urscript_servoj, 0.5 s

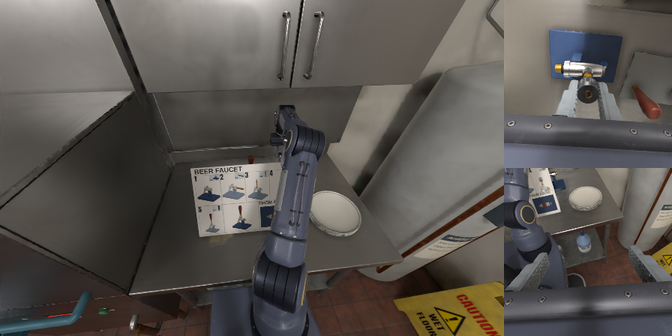R joints -2 -22 -8 106 33 89 96, 280 -171 424, 17 81 -56, 98 -20 0, 110. L joints 59 33 -32 50 15 81 8, 194 753 177, 0 0 -100, -100 -1 0, 26. Torso joints 575. Base. Head 84 42. Camera -20 84 706, 8 74 -67, 99 -10 0
servoj([-0.0416, -0.3836, -0.1423, 1.8462, 0.5708, 1.5447, 1.6686]) # right
rq_move(0) # right
servoj([1.0222, 0.5767, -0.5597, 0.8658, 0.2549, 1.4132, 0.1336]) # left
rq_move(195) # left
set_torso([0.575])
set_base([0.000, 0.000, 0.0000])
set_head([1.4668, 0.7324])

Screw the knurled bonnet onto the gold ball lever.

servoj([1.0229, 0.5981, -0.5525, 0.9267, 0.2606, 1.3357, 0.1244]) # left
rq_move(254) # left
set_base([0.000, 0.000, 0.0005])
